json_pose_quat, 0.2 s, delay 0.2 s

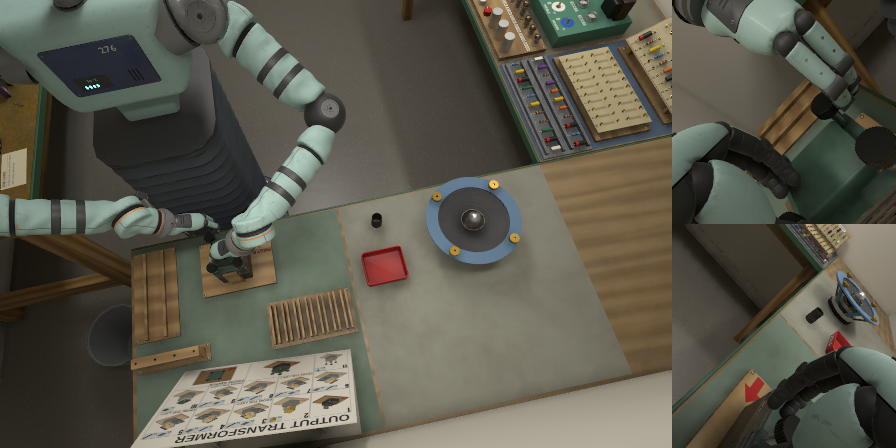R 335 77 138, 0 0 -100, 0 100 0, 29, tips 13 19 105, 20 60 106, 6 62 106. L 419 140 138, 0 0 -100, 0 100 0, 27, tips 13 -19 104, 20 -59 105, 5 -59 105. Base. Camera 780 391 1097, -38 1 -93, 20 98 -7
{"right": {"position": [0.335, 0.077, 0.138], "rotation": [0.001, -0.001, 1.000, 0.002], "gripper": 0.029, "thumb": [0.013, 0.019, 0.105], "index": [0.020, 0.060, 0.106], "middle": [0.006, 0.062, 0.106]}, "left": {"position": [0.419, 0.140, 0.138], "rotation": [0.001, 0.001, -1.000, 0.001], "gripper": 0.027, "thumb": [0.013, -0.019, 0.104], "index": [0.020, -0.059, 0.105], "middle": [0.005, -0.059, 0.105]}, "base": [0.000, 0.000, 0.000]}

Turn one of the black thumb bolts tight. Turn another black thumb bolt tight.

{"right": {"position": [0.371, 0.088, 0.137], "rotation": [0.001, 0.000, 1.000, 0.000], "gripper": 0.026, "thumb": [0.013, 0.020, 0.105], "middle": [0.005, 0.057, 0.105]}, "left": {"position": [0.452, 0.152, 0.137], "rotation": [0.002, 0.001, -1.000, 0.002], "gripper": 0.028, "thumb": [0.012, -0.020, 0.104], "middle": [0.005, -0.060, 0.105]}}
